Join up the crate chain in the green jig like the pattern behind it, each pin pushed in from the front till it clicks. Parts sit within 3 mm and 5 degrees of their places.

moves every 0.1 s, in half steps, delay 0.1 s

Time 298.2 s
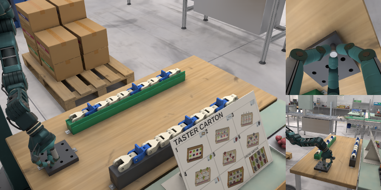C536 R395711442500600499410500543012t500486652i513507653m487507653e353663510

Rm516491491
hold
hold
R500494500
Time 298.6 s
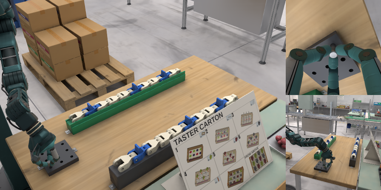C536 R395711442500600499410500543010t500487652i512507651m488507652e353663510

R500486502
R500472502
R500464502498498500500
R500458512494496500500
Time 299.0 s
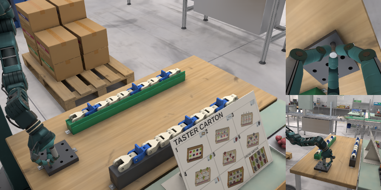C536 R395710442500600499410500543010t500487652i512507651m488507652e353663510

R499462524488492500500
R497478540480486500500
R495492552472482501500
R493502562468482501500
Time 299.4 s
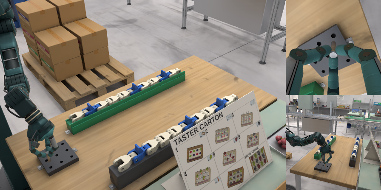C536 R395702445500600493408503539010t500487652i512507651m488507652e353671514

R492502564468482499500
R492504564468480499500
R492504564468480499500
R490506566466480501500
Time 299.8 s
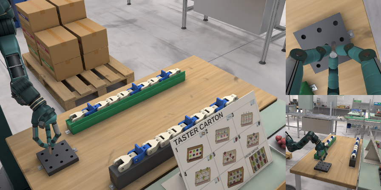C536 R393702459504594467403511522010t500487652i512507651m488507652e350690527

R490506566466482499500
R490506568466482499500
R488504568466482499500
R488504570466482499500i486491492m515490491
